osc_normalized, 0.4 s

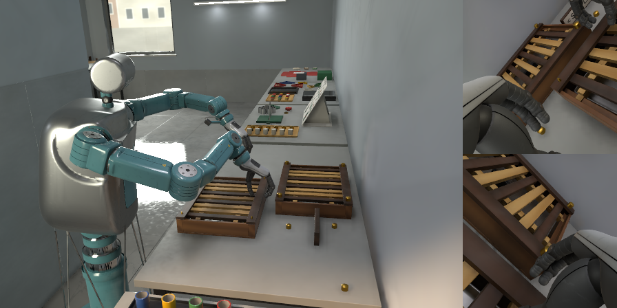R 619 -67 75, -1 -1 -100, 97 -24 -1, 39, tips 15 20 125, 24 73 126, 7 73 125. L 567 213 137, 0 0 -100, -87 49 0, 39, tips 15 -20 125, 24 -73 126, 6 -74 126. Base. Camera 468 -1385 686, 4 94 -33, 100 -5 -4

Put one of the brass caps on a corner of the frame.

[0.098, -0.199, 0.120, 0.012, 0.001, 0.188, 0.19, 0.000, 0.000, 0.000, 0.000, 0.000, 0.000, 0.000, 0.000, 0.000, 0.000, 0.000, 0.000, 0.000, 0.000, 0.000, 0.19, 0.000, 0.000, 0.000, 0.000, 0.000, 0.000, 0.000, 0.000, 0.000, 0.000, 0.000, 0.000]
